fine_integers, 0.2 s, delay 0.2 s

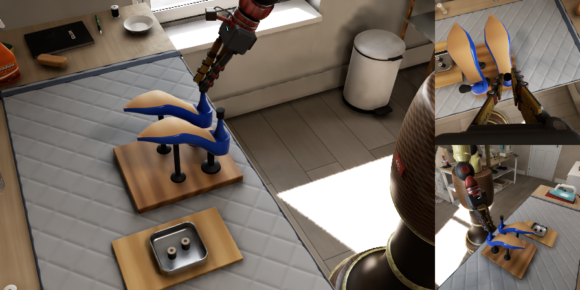R 662 -187 213, 50 8 -86, 15 -99 0, 18. Camera 666 835 988, -2 -71 -70, -100 3 1
66170,-18650,21281,-29864,-2330,-8059,1823

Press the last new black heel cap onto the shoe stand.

66147,-18674,21552,-29891,-2289,-7861,20
